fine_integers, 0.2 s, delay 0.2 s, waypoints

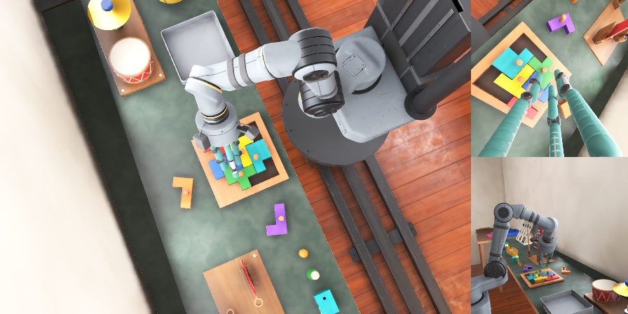R 496 128 84, 2 51 -86, 3 86 51, 32. Camera 555 321 1338, -6 -17 -98, -92 40 -1
49640,12834,8391,520,30159,8286,3213

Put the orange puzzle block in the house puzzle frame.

55320,13594,8370,3815,29296,7989,3212
